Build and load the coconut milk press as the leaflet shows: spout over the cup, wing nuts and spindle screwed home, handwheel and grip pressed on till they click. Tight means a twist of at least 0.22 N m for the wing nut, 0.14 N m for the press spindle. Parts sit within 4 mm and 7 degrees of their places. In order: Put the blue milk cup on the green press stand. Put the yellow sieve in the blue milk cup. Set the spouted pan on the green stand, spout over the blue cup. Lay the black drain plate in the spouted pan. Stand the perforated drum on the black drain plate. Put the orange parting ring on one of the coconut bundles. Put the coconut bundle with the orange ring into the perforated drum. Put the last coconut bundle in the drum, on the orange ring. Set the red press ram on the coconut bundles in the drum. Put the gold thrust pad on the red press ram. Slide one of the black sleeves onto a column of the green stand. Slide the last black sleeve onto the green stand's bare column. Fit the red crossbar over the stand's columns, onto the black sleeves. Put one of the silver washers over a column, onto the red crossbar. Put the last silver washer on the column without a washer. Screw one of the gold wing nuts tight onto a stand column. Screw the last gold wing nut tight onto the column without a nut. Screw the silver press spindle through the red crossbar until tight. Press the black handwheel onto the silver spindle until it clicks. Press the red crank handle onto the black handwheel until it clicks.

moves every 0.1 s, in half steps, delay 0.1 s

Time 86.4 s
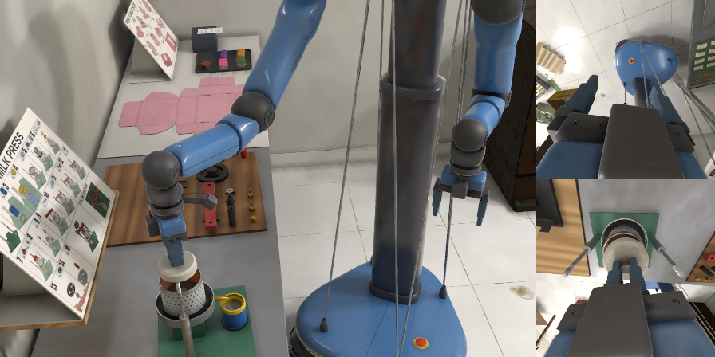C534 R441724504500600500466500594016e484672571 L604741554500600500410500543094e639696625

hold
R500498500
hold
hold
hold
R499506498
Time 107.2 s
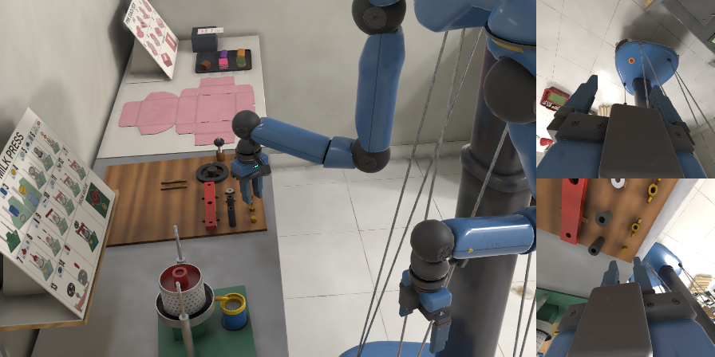C534 R477755600500600500576500565028e553708578 L564742465500600500461500592094e637696496

hold
R500516500
R500534500
R499546498
R499550498
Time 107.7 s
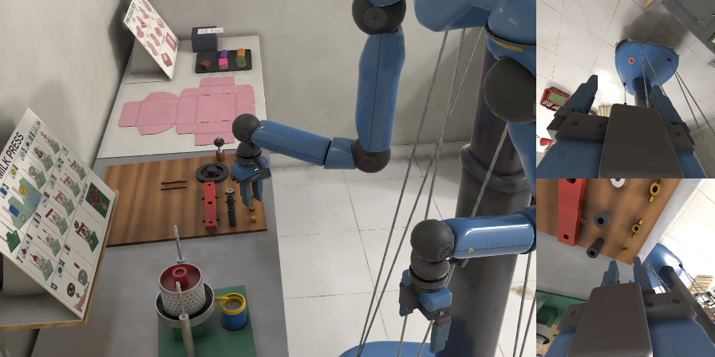C534 R477758600500600500576500565028e554708578 L565741465500600500461500592094e637696496

R500548500
R498540501
R498530501
R500520500
R500512500
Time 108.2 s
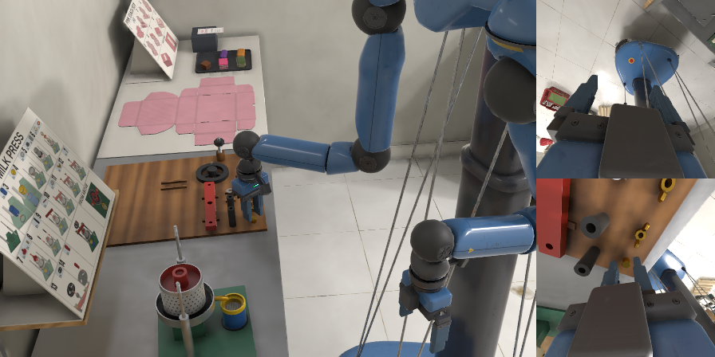C534 R477770600500600500576500565028e554708578 L564741465500600500461500592094e637696496

R502506499
R500504500
R500502500
hold
R500500500500500500472
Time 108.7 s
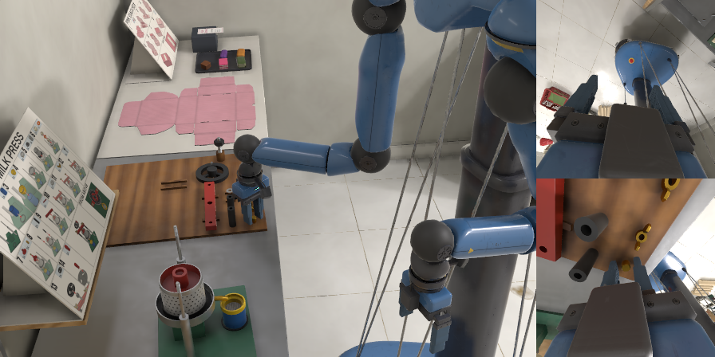C534 R477772600500600500576500565028e554708578 L564741465500600500461500592094e637696496

hold
hold
hold
hold
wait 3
R500494500 L500496500
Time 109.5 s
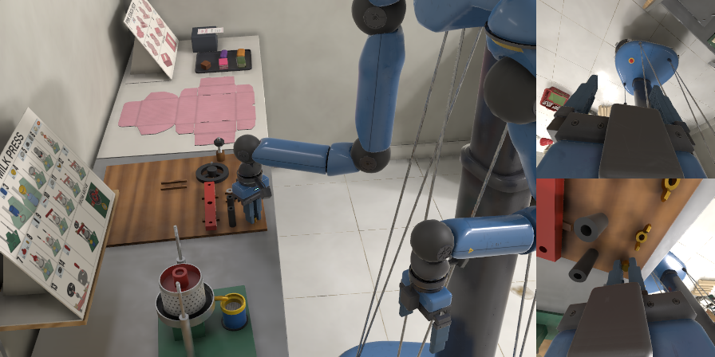C534 R477773600500600500576500565014e554708578 L564741465500600500461500592094e637696496

R500484500e500484500 L500484500e500484500
R500468500e500466500 L500468500e500466500
R500456500e500456500 L500456500e500458500
R500446500e502458499 L500448500e497458499
R502450499e502458499 L500450500e498460501
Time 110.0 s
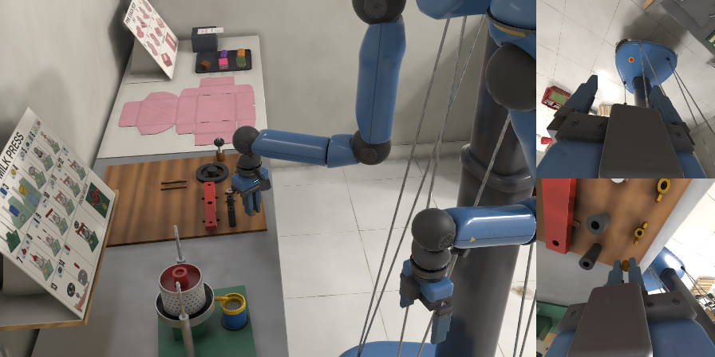C534 R477764600500600500576500565014e554702578 L564733465500600500461500592094e637690496

R502456499e500460500 L502456499e500458500
R500460500e500460500 L502460499e500458500
R498460501e500460500 L500460500e500458500
R500462500e500460500 L500462500e502458499
R500470500e500460500 L500472500e503458501
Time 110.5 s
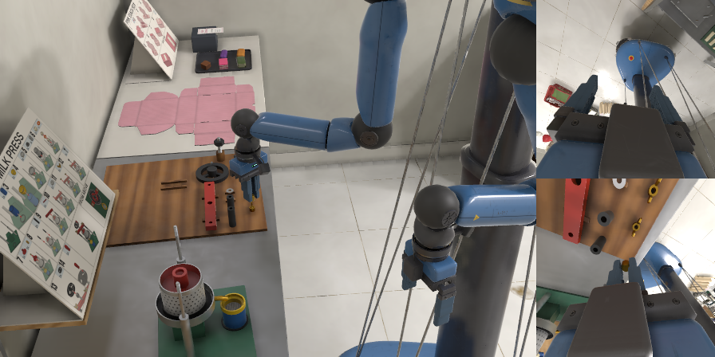C534 R477752600500600500576500565014e554690578 L564721465500600500461500592094e637679496

Re500474500 L500486500e503472501
hold
hold
hold
hold
R498490486
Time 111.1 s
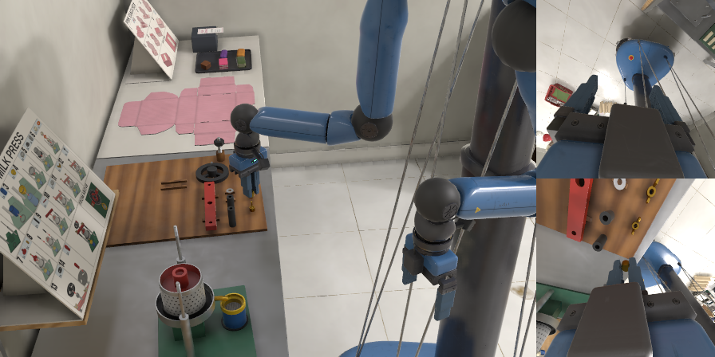C534 R477750600500600500576500565014e554685578 L564719465500600500461500592094e637673496

R493484466
R487480441
R480476420 L500500500
R475472407
R473472403
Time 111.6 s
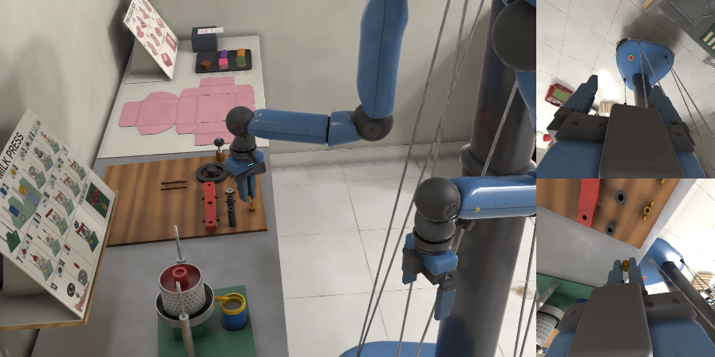C534 R474746588500600501576500565014e554685578 L564719465500600500461500592094e637673496

R471470402
R471468402
R470468404
R468466405
R466464406
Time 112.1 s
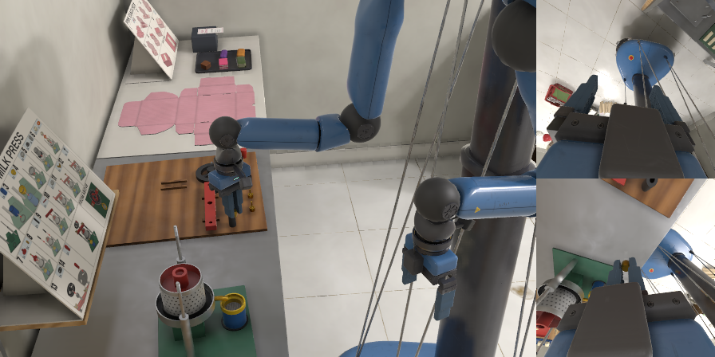C534 R467738561500600501576500565014e545684576 L564719465500600500461500592094e637673496

R461466406
R460468406
R460468408
R459470409
R458474407
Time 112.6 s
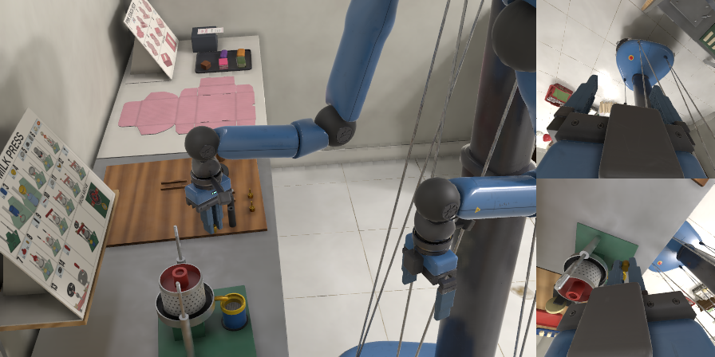C534 R456729536500600500576500564014e529680567 L564719465500600500461500592094e637673496

R457478405
R457482410498502501500
R461488421
R468492433
R479496454
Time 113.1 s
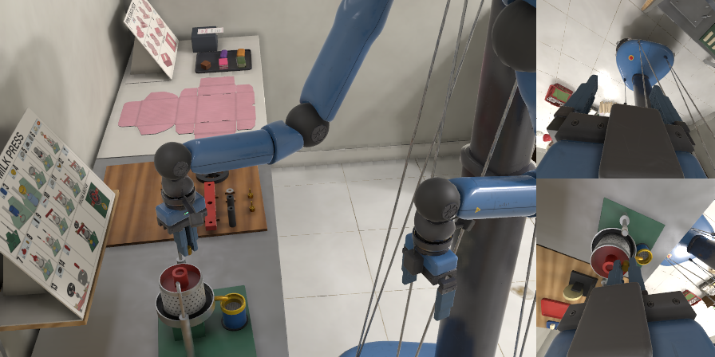C534 R445724511500600500577500564014e513671553 L564719465500600500461500592094e637673496

R488498475
R494500490
R498500496
R499500498
hold
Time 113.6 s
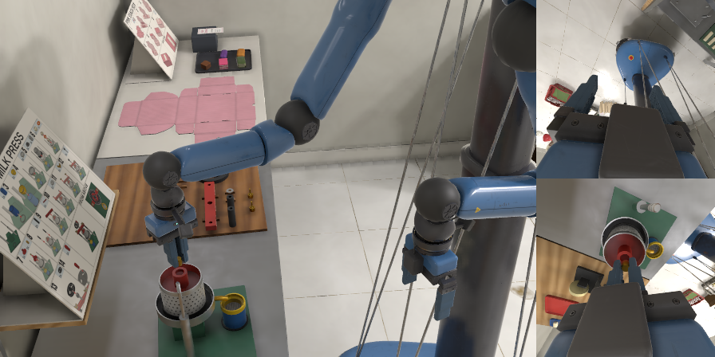C534 R442724504500600500577500564014e508666548 L564719465500600500461500592094e637673496

hold
hold
R500498500
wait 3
R500512500
R499524498
R499524498
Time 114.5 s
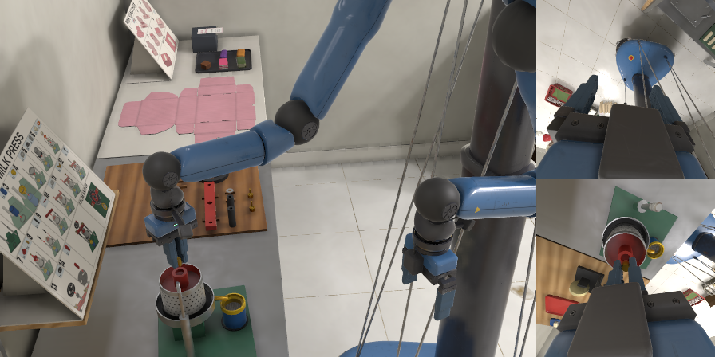C534 R441725504500600500577500564014e508666548 L564719465500600500461500592094e637673496

R500516500
R501512502
R500510500
R500508500
R500504500
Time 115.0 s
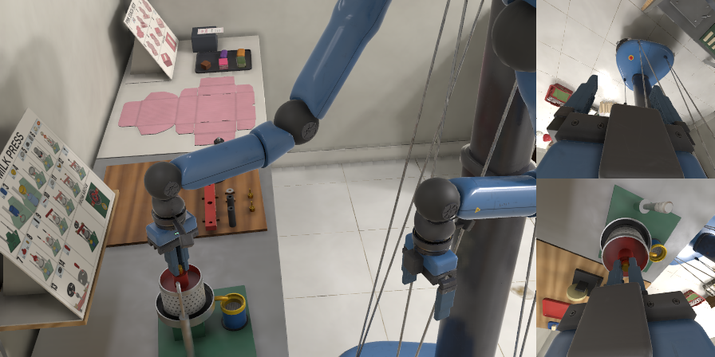C534 R441730504500600500577500564014e508666548 L564719465500600500461500592094e637673496

hold
hold
R500500500500500500514
hold
hold
hold
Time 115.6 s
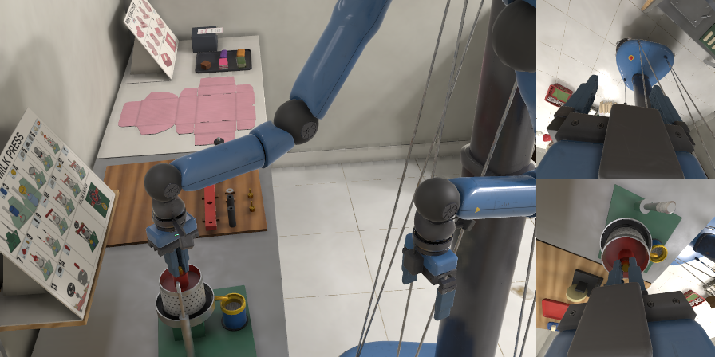C534 R441730504500600500577500564021e508666548 L564719465500600500461500592094e637673496

hold
hold
R500496500
R502482504
R506466509500498500500
R518456534500490500500
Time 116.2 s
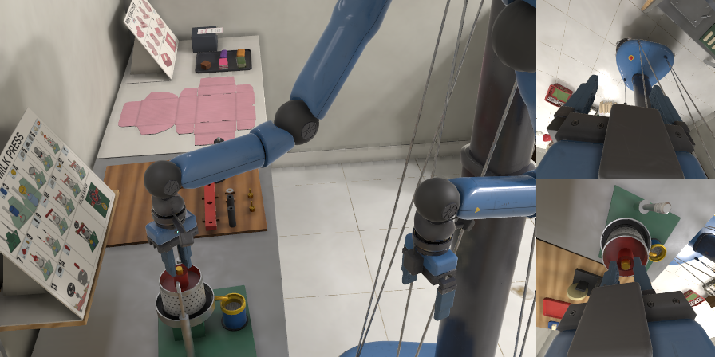C534 R441728504500600500577500564028e508666548 L564719465500600500461500592094e637673496

R532456563502482499500
R539472586502478499500
R542490597500474500503
R537510602500474500500
R532524599502474499505
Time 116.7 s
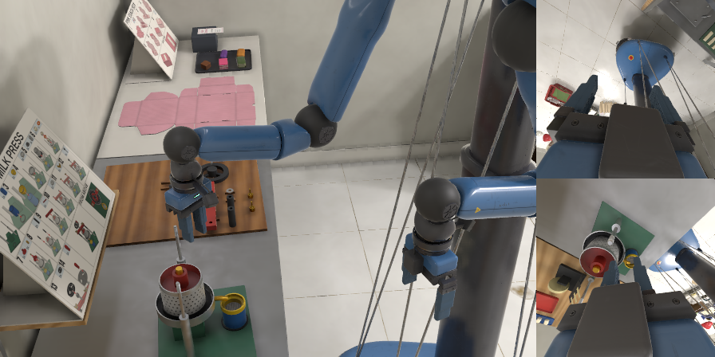C534 R450720524499600499563501577028e519675559 L564719465500600500461500592094e637673496

R527536599501474497500
R522542597501474497503
R520544596502474499500
R518546596503474501500
R516546597501474502500
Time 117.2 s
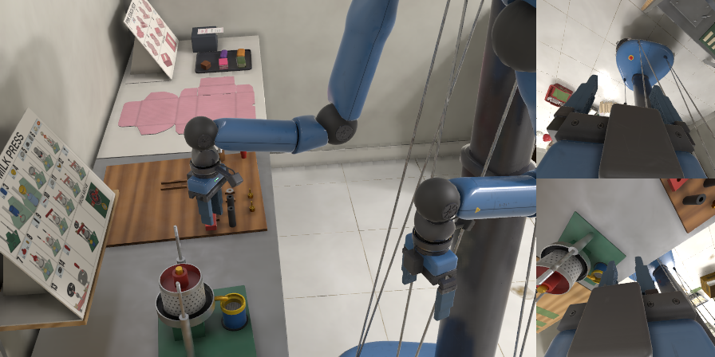C534 R457731551500600500542500591034e532682571 L564719465500600500461500592094e637673496

R513544596500476500500
R513544596502476499500
R513544596502474499500
R511544595500474500500
R510544593501474502500
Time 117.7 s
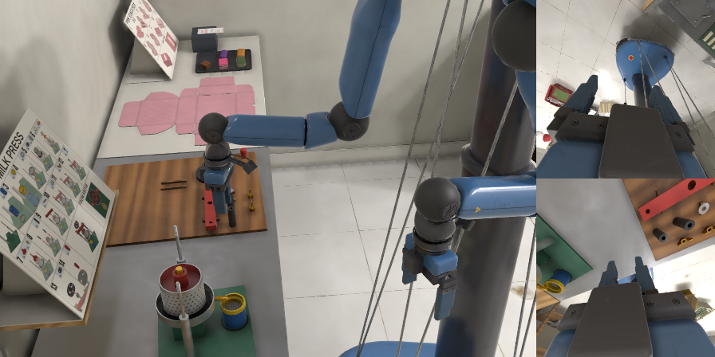C534 R460743577500600499519501598034e540683577 L564719465500600500461500592094e637673496

R509540585503478501500
R507536571503482501500
R504526548502486499500
R503518529502490499500
R499510513
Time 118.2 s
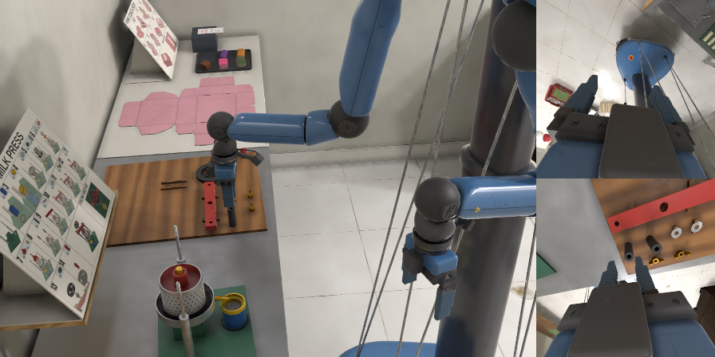C534 R462753596500600500501500600034e540684581 L564719465500600500461500592094e637673496

R500504504
hold
hold
hold
R500518500
R500540500
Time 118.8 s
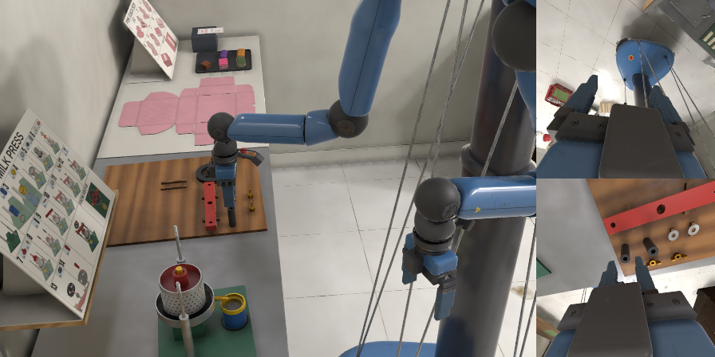C534 R462754597500600500500500600034e540683581 L564719465500600500461500592094e637673496

R500552500
R500554500
R500540500
R500524500
R500512500
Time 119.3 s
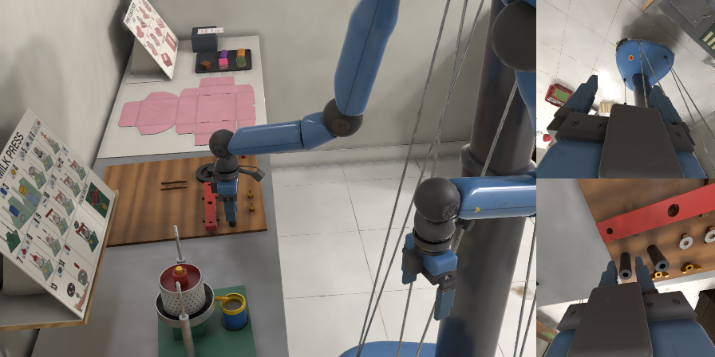C534 R462767597500600500500500600034e537683582 L564719465500600500461500592094e637673496

R500506500
hold
R500502500
R500502500500500500466
hold
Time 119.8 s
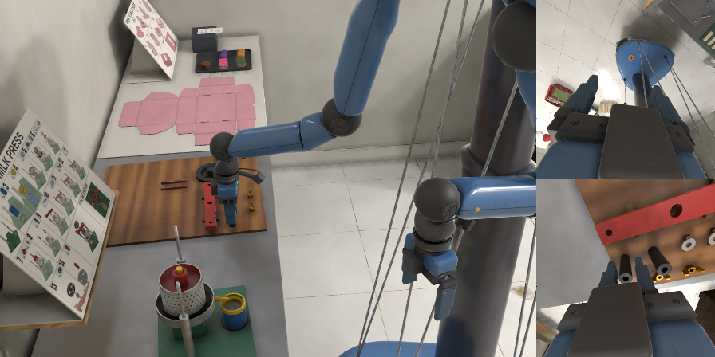C534 R462768597500600500500500600034e536683582 L564719465500600500461500592094e637673496

hold
hold
hold
hold
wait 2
R500478500
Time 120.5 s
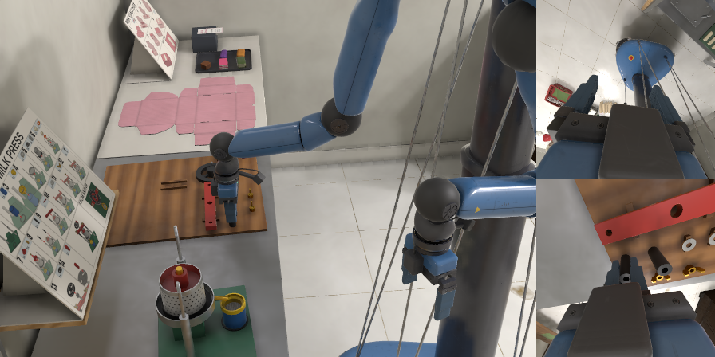C534 R462768597500600500500500600019e536683582 L564719465500600500461500592094e637673496

R500454496
R499430481
R496416465
R491418441
R488430418
